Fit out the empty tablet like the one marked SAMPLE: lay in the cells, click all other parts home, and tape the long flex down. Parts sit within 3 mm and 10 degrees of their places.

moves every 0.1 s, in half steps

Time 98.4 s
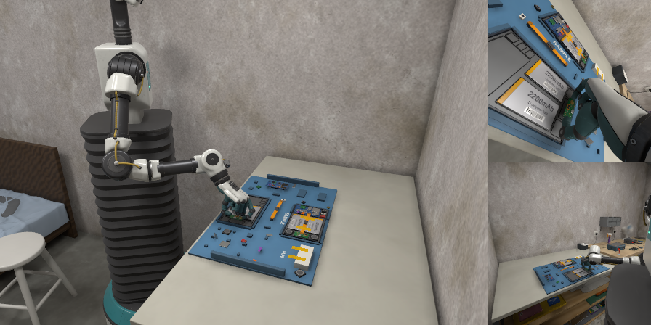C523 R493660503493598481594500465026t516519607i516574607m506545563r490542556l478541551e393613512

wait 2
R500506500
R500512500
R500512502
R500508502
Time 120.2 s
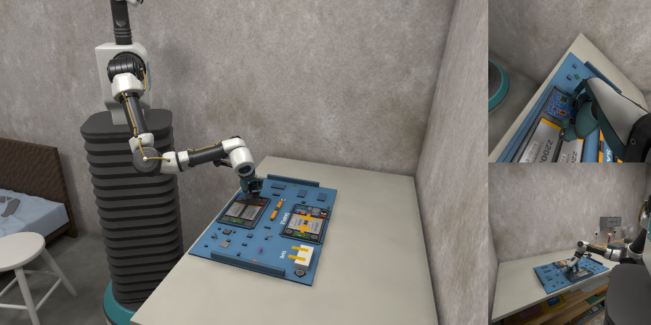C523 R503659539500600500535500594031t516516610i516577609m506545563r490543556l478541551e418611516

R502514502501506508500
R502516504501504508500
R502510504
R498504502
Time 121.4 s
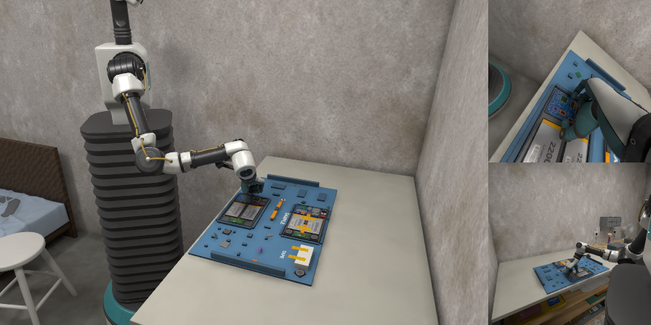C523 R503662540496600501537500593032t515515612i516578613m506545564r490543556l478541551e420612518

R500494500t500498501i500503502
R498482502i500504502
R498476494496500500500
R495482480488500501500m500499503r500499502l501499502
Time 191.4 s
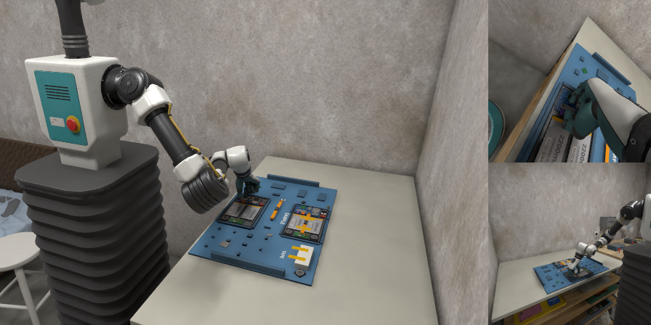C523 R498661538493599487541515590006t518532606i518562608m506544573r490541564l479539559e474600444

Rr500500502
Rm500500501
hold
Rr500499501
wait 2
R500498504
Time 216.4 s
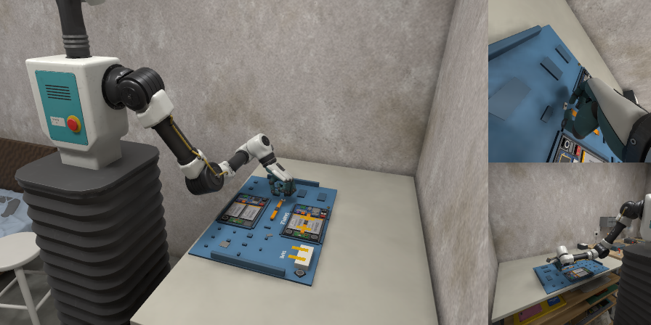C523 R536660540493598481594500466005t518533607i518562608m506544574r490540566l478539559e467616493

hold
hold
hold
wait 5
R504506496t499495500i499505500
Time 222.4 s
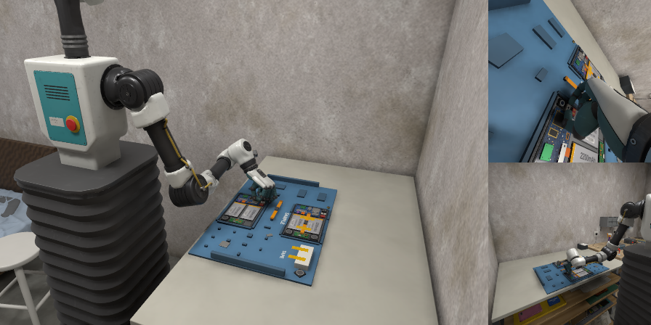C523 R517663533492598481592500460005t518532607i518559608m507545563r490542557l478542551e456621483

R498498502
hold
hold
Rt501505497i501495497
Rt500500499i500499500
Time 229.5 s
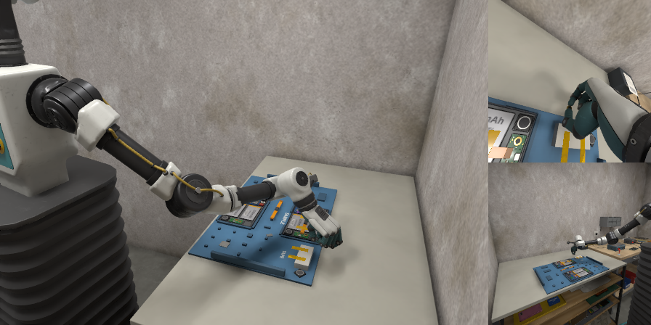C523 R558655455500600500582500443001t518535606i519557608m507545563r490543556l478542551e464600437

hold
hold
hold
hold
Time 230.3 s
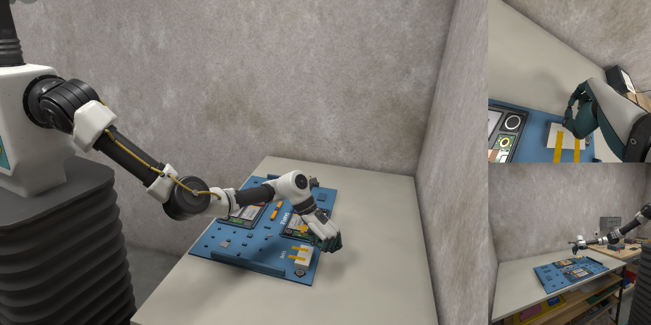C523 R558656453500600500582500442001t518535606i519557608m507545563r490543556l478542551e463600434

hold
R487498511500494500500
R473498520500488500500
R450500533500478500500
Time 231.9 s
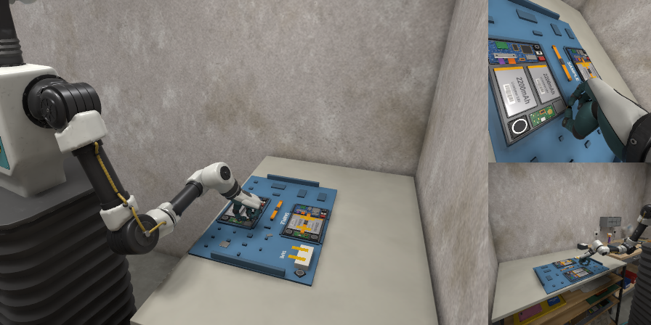C523 R501658496500600499595500531001t518535606i519557608m507545563r490543556l478542551e429621425

R462512530502482500500
R481506515
hold
hold
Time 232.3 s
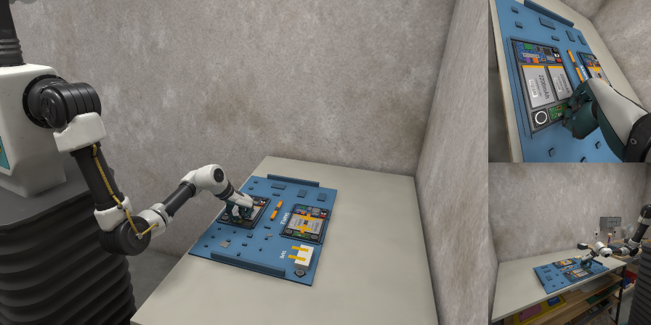C523 R496660500500600500592500539001t518535606i519557608m507545563r490543556l478542551e425622427

hold
R498498502
hold
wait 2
R498502504500498500500
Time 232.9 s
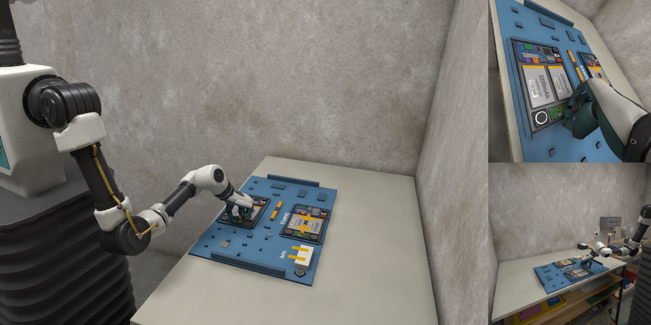C523 R496661500500600500592500539001t518535606i519557608m507545563r490543556l478542551e425622427

R498508508500496500500
R498510506
R498508504
R498510500498500502500
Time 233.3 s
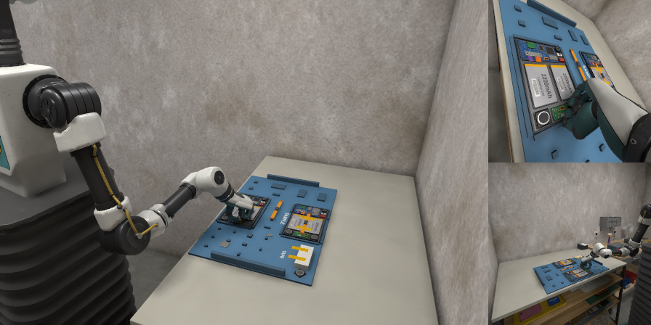C523 R496663501500600500592500540001t517535606i519557608m507545563r490543556l478542551e424623428

R496516498
R496524496
R494528496498500504500
R494528496
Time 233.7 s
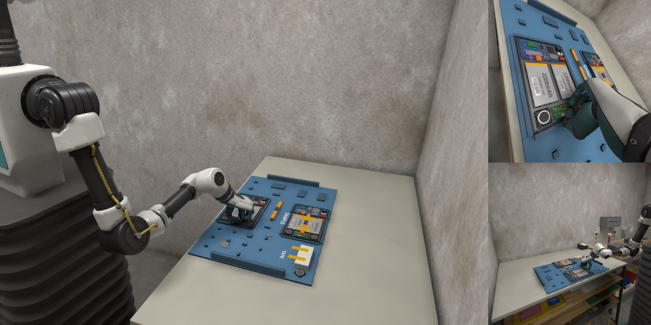C523 R496663501500600500591500540001t517535605i519558606m507545563r490543556l478542551e424623428

R496524498
R496514498498500502500
R498506500498500500500
R498500502
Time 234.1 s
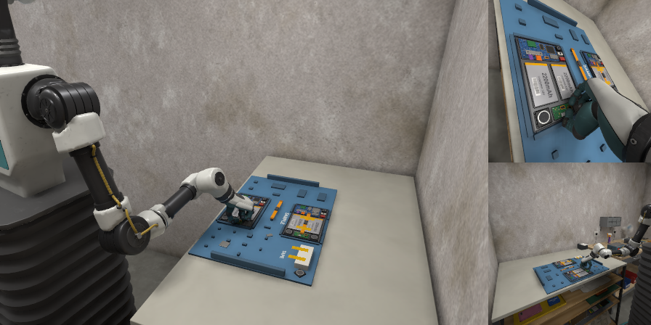C523 R496663501500600500591500541002t517535606i519557607m507545563r490543556l478542551e425623428

R498498502
R498498502500500500500
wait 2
Rt501504498i501496498
Rt500499500i500499500
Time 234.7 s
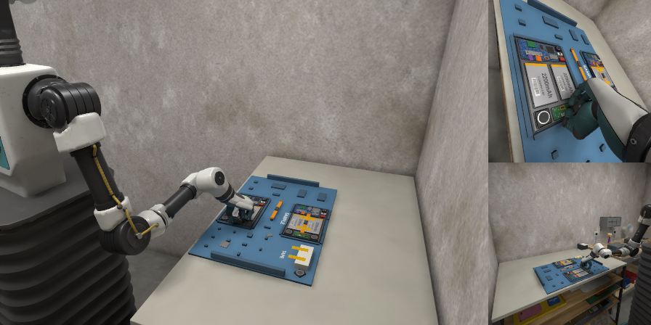C523 R496663501500600500591500540001t517535606i519557608m507545563r490543556l478542551e424623428

R498500502t500498500i500502500
Rt500498500
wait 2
R498496500
R498490502
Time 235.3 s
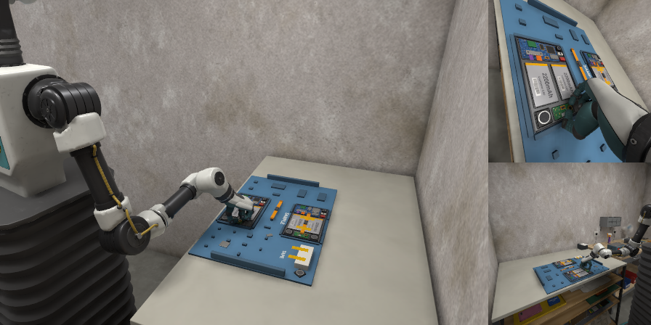C523 R496663501500600500591500540004t517533606i519558607m507545563r490543556l478542551e424623428

R500482502t500501500i499501500
R500474502i499502500m500499504r500498502l500499501
R498476500m500499506r500498506l500500503
Rm500500506r500500505l500499504
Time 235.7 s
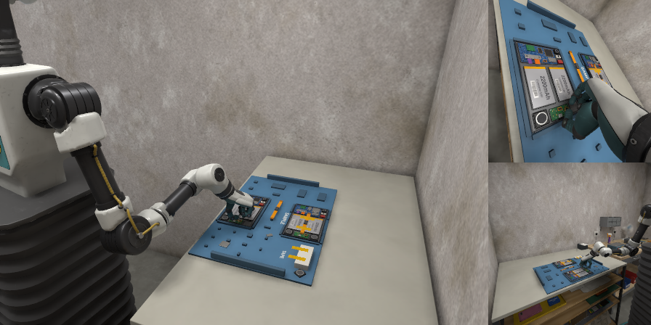C523 R496660501500600500591500540003t517534606i518560607m507544566r490541558l478541552e425622428

R498494500m499500506r500500503l501497504
Rm499500505r500500502l501498504
Rm500500502r500500502l501499504
R498496502t500493500i499506500m500500502r500500502
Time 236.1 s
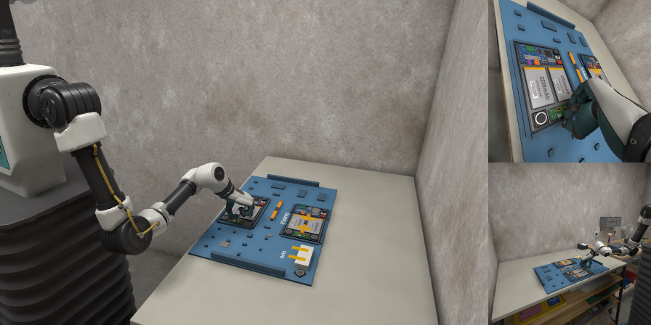C523 R496659501500600500591500540004t517534606i518561608m506543572r490541563l479539558e426622427

R498490502t500490501i499509500m500500502r500500502
R500484500500502500500r500500502
R507484490500508500500
R515492477502516500500r500499501
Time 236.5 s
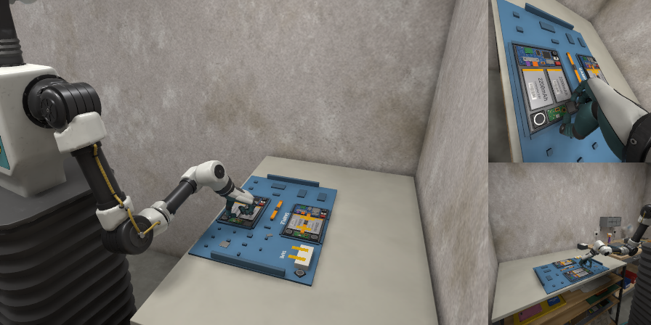C523 R497657500500600500592500539018t517524607i517570608m506543574r490541565l479539559e426622427

R529498454504528500500r500499501
R540498434506542502500
R551496415508554501500
R560496404510562501500
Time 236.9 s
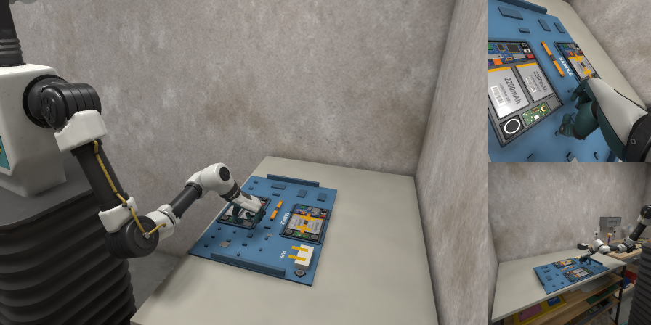C523 R504657488499600504599500513018t518524607i517570608m506543574r490540566l479539559e433617417

R565498398510566499500
R565496398510566499500
R563498398508566499500
R562496400508568497500
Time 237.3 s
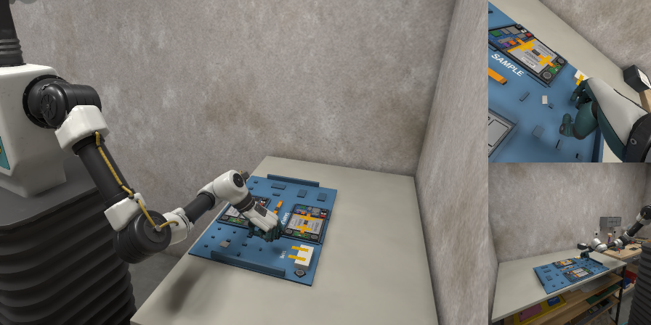C523 R518657467503599511595501468018t517524607i517570608m506543574r490540566l479539559e444606404

R562496400508568495500
R562498400506566494500
R556502409506560494500
R547508425504550494500
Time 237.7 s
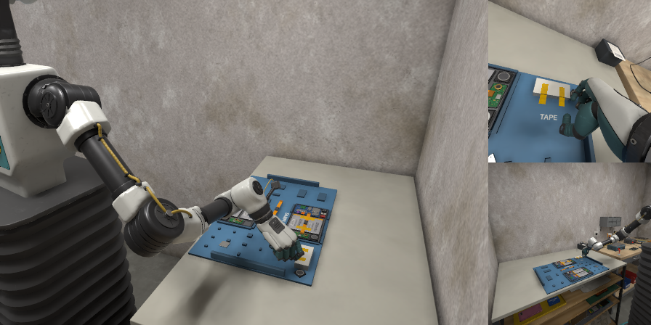C523 R531658448512598513572501430018t517524607i517570608m506543574r490540566l479539559e453596400

R531510446502538494500
R520510465500524496500
R509506485500512498500
hold
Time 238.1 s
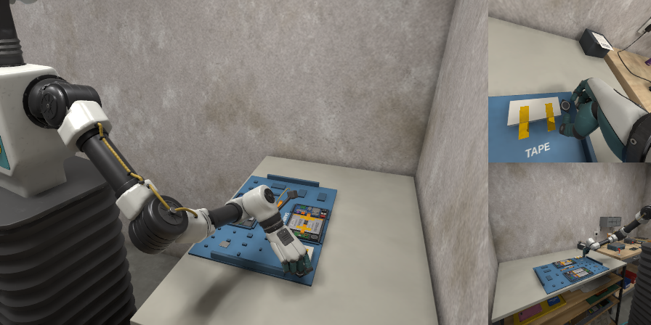C523 R536660439517598512557500418018t517524607i517570608m506543574r490540566l479539559e454596401

hold
hold
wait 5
R502506494
R505514488
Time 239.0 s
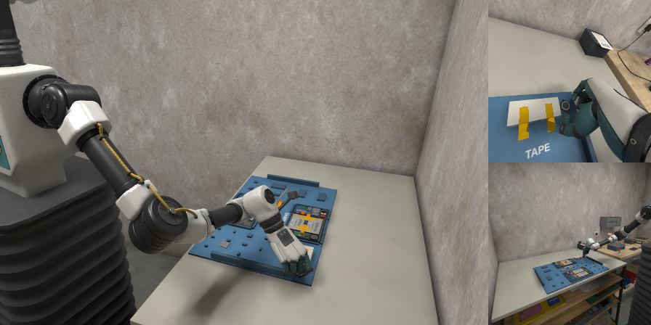C523 R536661439517598512557500418018t517524607i517570608m506543574r490540566l479539559e454597402

R505518490
R502516496
R500510500
hold
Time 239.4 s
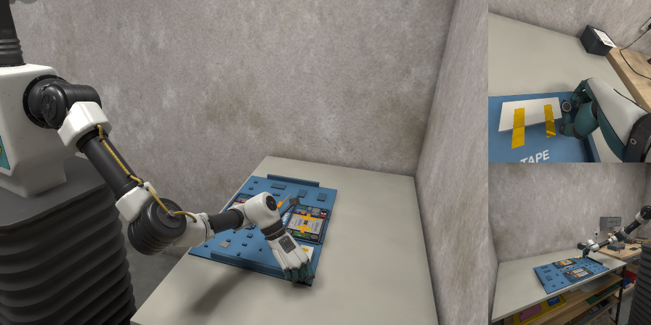C523 R537665437517598512557500418018t517524607i517570608m506543574r490540566l479539559e452599403

hold
hold
Rt500506499i501495500
hold
Ri500495500
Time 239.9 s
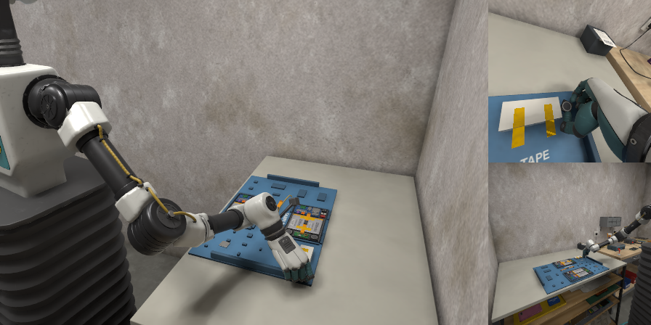C523 R537665437517598512557500418011t517529606i518566608m506543574r490540566l479539559e452599403

Ri500495500
Rt500498499i500498499
Rt500502498i501495497m500500498r500500498l500501498
Rt501508497i502492496m500500497r500500497l501500497
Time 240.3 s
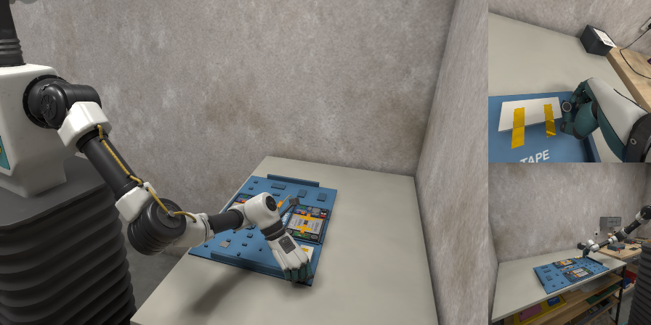C523 R537665437517598512557500418011t518528606i518564607m506543573r490540565l479539558e452599403

Rt501510497i502492496m500500497r500500497l501500497
R500496502t501511496i502489496m500500497r500500497l501501497
R500492502m500500497r500500497l501500498
R500484502m500500497r500500497l500500498
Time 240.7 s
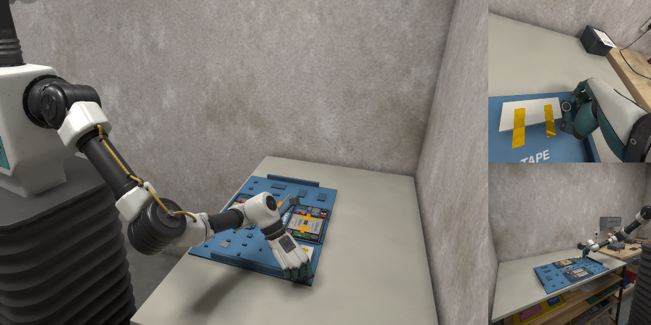C523 R537664437517598512557500418010t518528607i519564608m506543569r490540561l479540555e452599403

R498474502m500500497r500500497l500500498
R496468506500496500500
R493462514500488500500i501489494m500500497r500501498l500501498
R484470525500474500500
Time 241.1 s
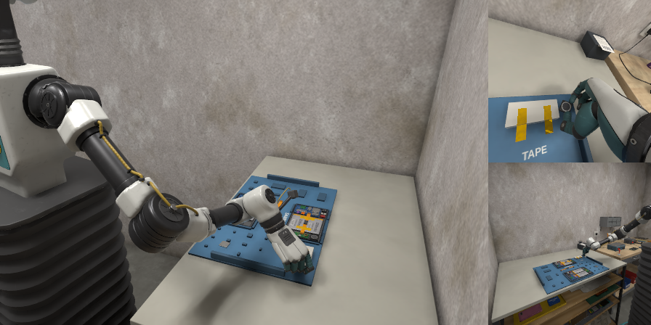C523 R537658439517598513561500421010t518528607i518564608m506543565r490540558l479540552e455594399

R475482543500458500500
R466494556500442500500t500511494m500501498r500501499l500501499
R464496568500432500500
R461498572500426500500
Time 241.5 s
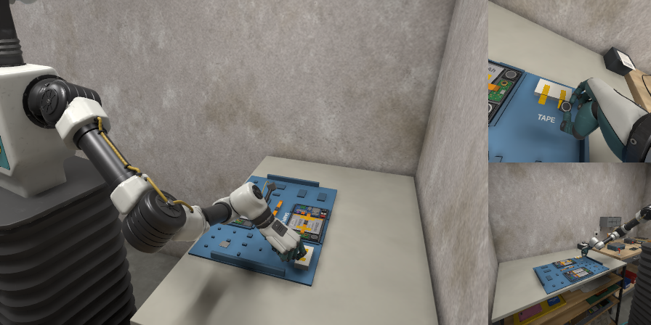C523 R530657450510598518587500451011t518528607i518564608m506544563r490541557l478541551e455588393

R459498576500422500500m500501499r499501499
R459498578500420500500
R459496578502422500500
R459498578502422502500
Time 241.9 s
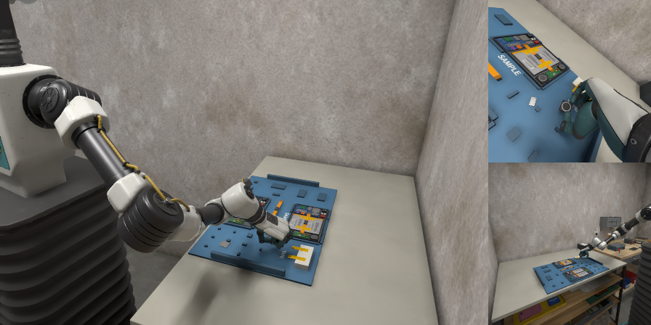C523 R522657465500598520600500504011t518528607i518564608m506545562r490542556l478541551e454586390

R459498578502422502500
R461496578500422500500
R461496576500426500500
R463496574500428500500
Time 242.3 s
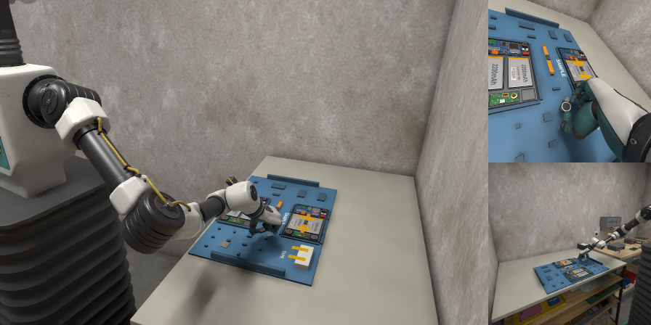C523 R513657480489598517585501553011t518528607i518564608m506545562r490542556l478541551e454589393

R463498572500430500500
R464498568500430500500
R464504564500434500500
R468508556500442500500
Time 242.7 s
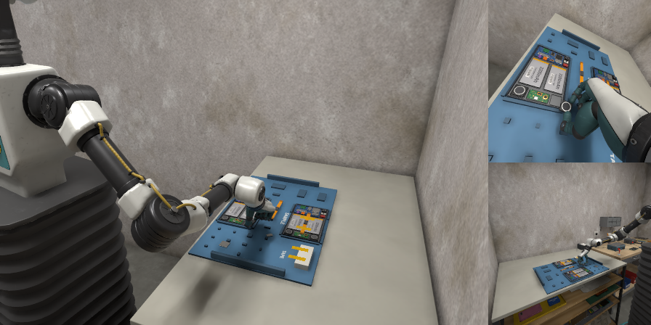C523 R506658493482598510551500586011t518528607i518564608m506545562r490542556l478541551e455596403

R475510545500456500500
R484510529500472500500
R491506513500486500500
hold
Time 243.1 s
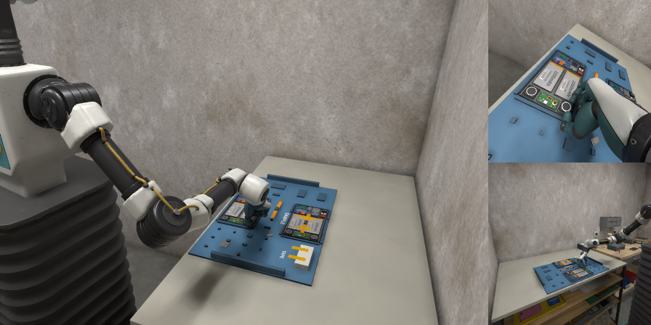C523 R503660498480598507535500594011t518528607i518564608m506545562r490542556l478541551e454602411

hold
R498496500
hold
hold
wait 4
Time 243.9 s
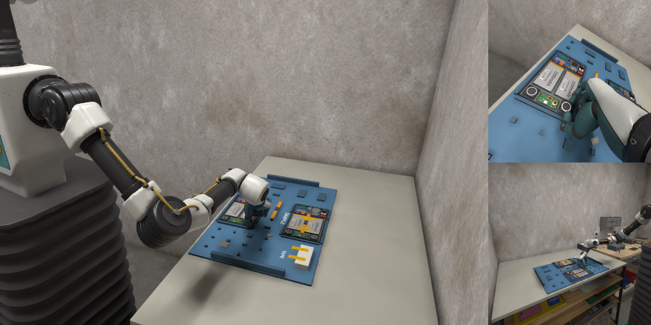C523 R503660498480598507536500593011t518528607i518564608m506545562r490542556l478541551e454602411

R502504502500498502500
R504512504
R502512504502498502500
R500508502
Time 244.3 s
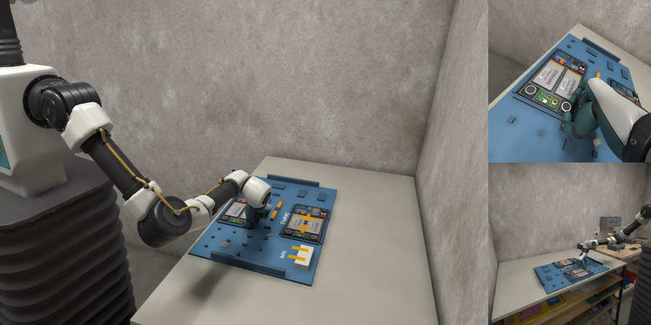C523 R504662499479597508534500594011t518528607i518564608m506545562r490542556l478541551e454603414

R500502500
hold
hold
Rt499506497i501494498
Rt500500501i500499500
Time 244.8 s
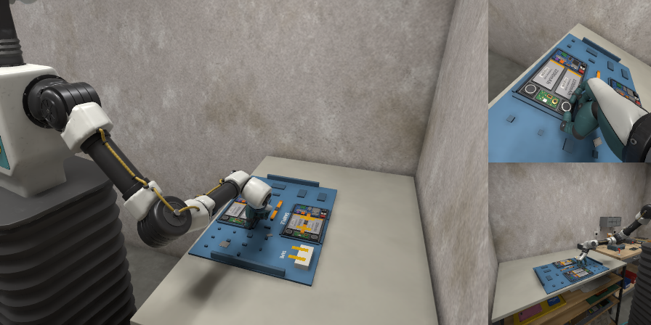C523 R504663499479597508534500594011t518528607i518564608m506545562r490542556l478541551e454603414

Rt500498500i500502500
Rt500497500i500503500
hold
Rt500499500
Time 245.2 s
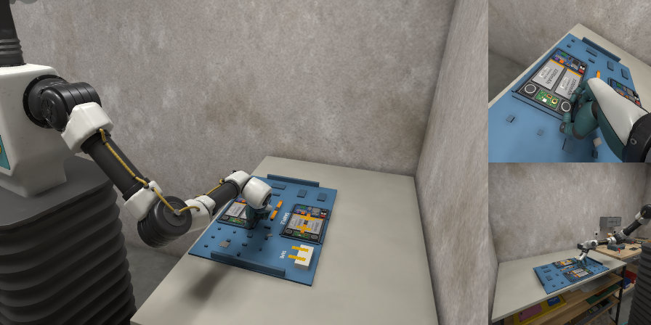C523 R504663499479597508534500594015t518526607i518566608m506545562r490542556l478541551e454603414

R496494502t500501500
R496486502t500501500
R494482496494500494500m500499502r500499501l500499501
R491486485487498485500t500501499m500499506r500497503l501498503
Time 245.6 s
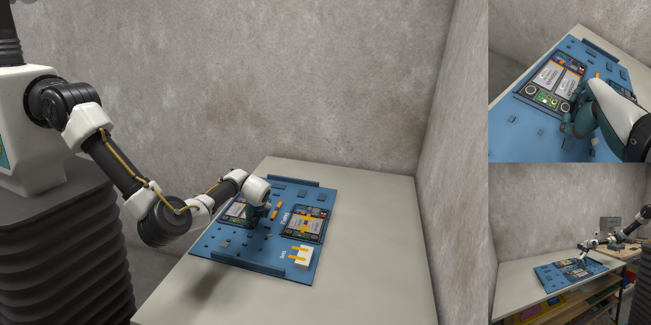C523 R504661498482598505534501594014t518526607i518566608m506545564r490541557l478541552e454603413

R483494479479498477500r500499506l501498505
R481500477478498475500t499501499m500500506r500500505
R485502481481500479500m500500506r500499503
R493504490m500499505r500500502l500500502
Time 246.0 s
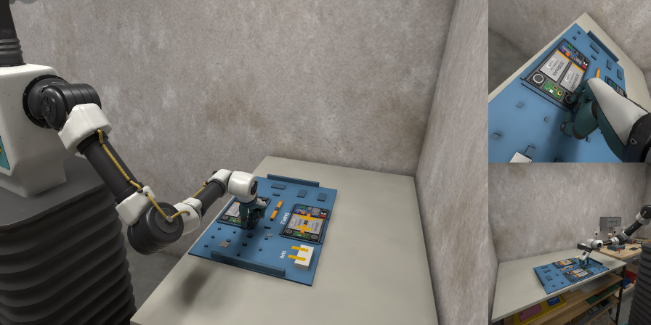C523 R502661493496600492535508593013t517528606i518566608m506544572r490539563l479539556e449605410

R498510498i500500499r500500502
R500518502496500500500r500500502l500500502
R500526500494500502500r500500502
R498532496494502504500i499502502l500500502
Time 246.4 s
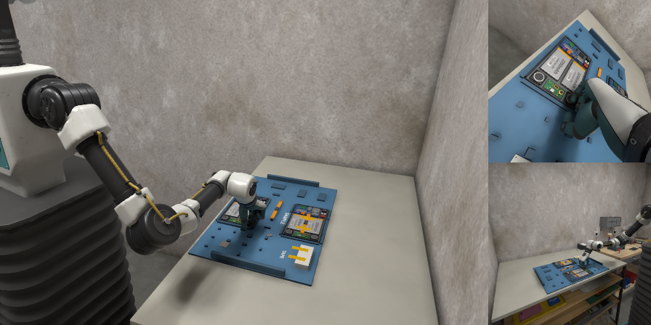C523 R502663494497600491534509593011t517528606i518563603m506543574r490540565l478539559e448607412

R497534492494502504500
Ri498505506
Ri498507507
Ri498508508
Ri497509509
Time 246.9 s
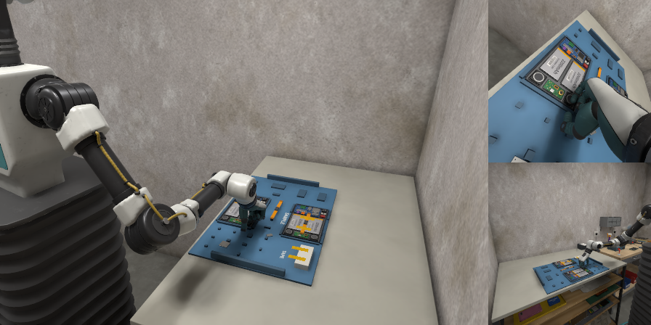C523 R502663494498600492535508593010t517528606i519562603m506543574r490540566l478539560e448608413

R497528490t500503500i498503508
R495516492494500504500i499504505l501500499
R494502494496500502500t501507498i500499503m500500498r500501498l501500497
R494492494498500502500t501510496i500495500m500500497r500500497
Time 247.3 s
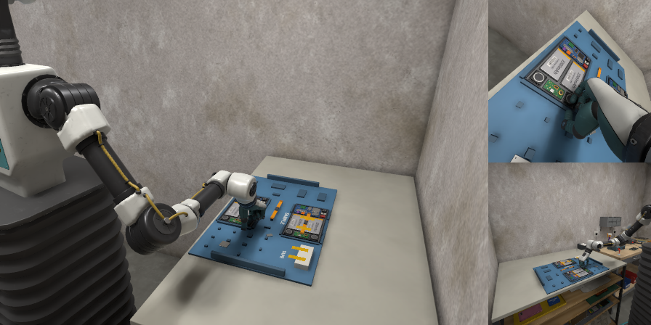C523 R502663494497600492534508593005t518533605i518563605m506543572r490540564l479539558e448607411

R494484496500500500500t501510496i501493499m500500497r500500497l501500497
R494472500t499496502i499502503m500500502r500500502l500500502
R496466502500498500500m500500502r500500502l500500502
R504472496500492500500m500500502r500500502
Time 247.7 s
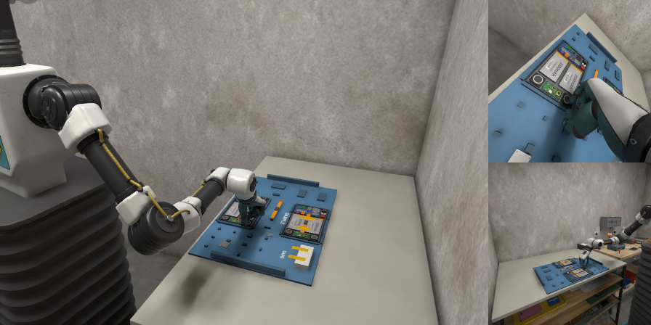C523 R502658493497600492534508594005t517533606i518562608m506543573r490540565l479539558e450604408

R515484491500486500500t500497501i500502500m500501502r500500501l500500501
R529492484502474500500
R542496477504462498500
R554496469506452498500
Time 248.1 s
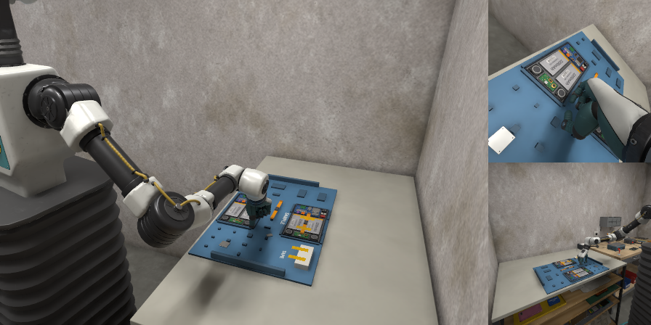C523 R509657489499600494514506599008t517531606i518564608m506544574r490540566l479539559e457597406

R560498466508446499500
R558504468508448501500
R548514471508454501500
R533516482506466500500
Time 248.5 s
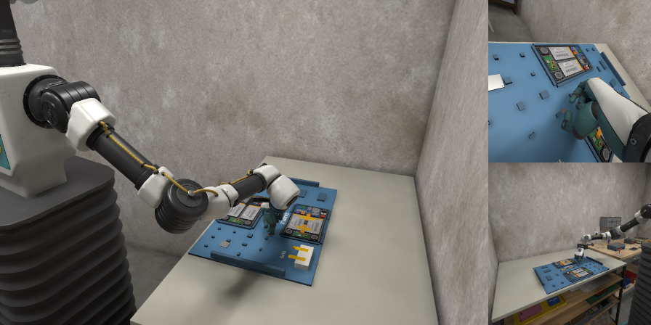C523 R520659483500600499480501598008t517531606i518564608m506544574r490540566l479539559e464593413

R521514487502476500500
R508506495500488500500
hold
hold
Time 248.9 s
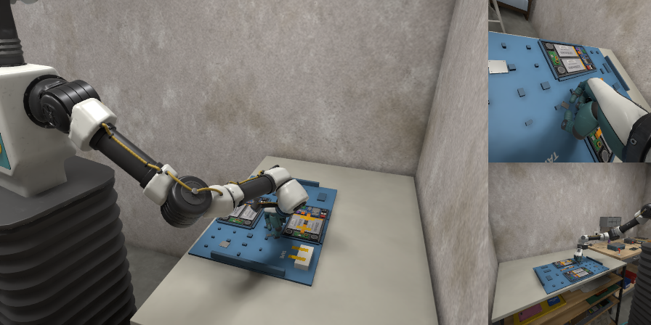C523 R522661482500600500473500596008t517531606i518564608m506544574r490540566l479539559e465594420

hold
hold
R494508508
R493518514
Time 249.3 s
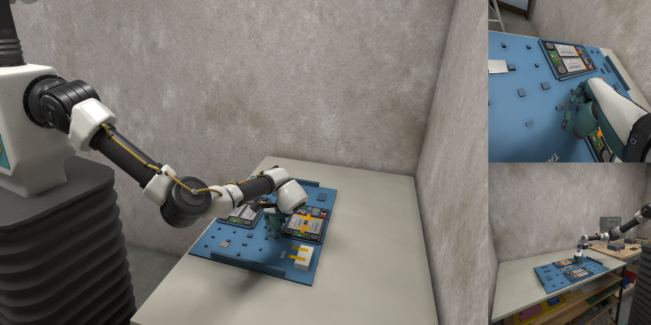C523 R522662482500600500473500596008t517531606i518564608m506544574r490540566l479539559e465594420

R493520512
R496512506
R496506502
hold
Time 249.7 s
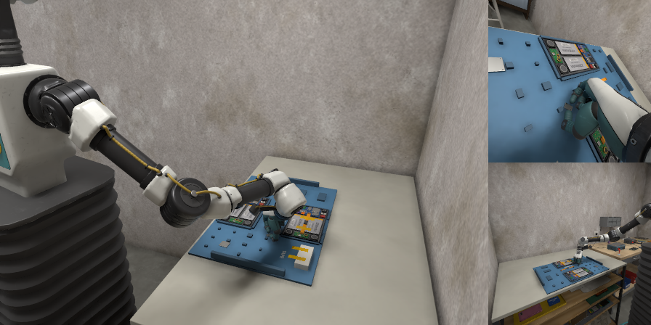C523 R521665484500600500473500596008t517531606i518563607m506544574r490540566l479539559e464596423

R498500500
hold
hold
Rt500505500i500496501
hold
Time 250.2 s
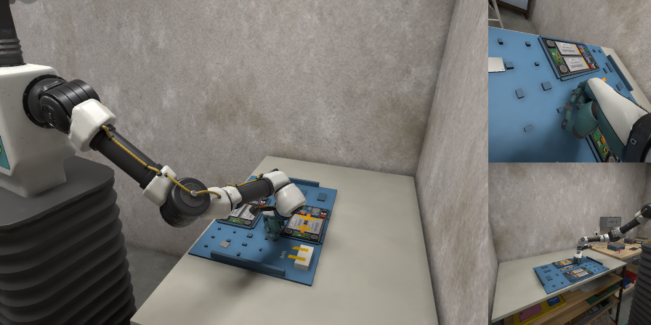C523 R521665484500600500473500596005t517533606i518562608m506544574r490540566l479539559e464596423

Ri500496500
Ri500495500
Rt500501500
R498500496t500501500i500495500
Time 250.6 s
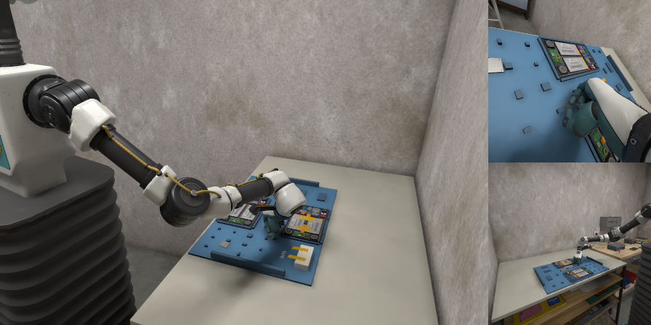C523 R521665484500600500473500596001t517536606i518559608m506544574r490540566l479539559e464596423

Rt500499499i500499499
Rt501501498i501497498m500500498r500500498l500500499
Rm500500497r500500497l500500498
R498496498t501503499i501496499m500500497l501500497
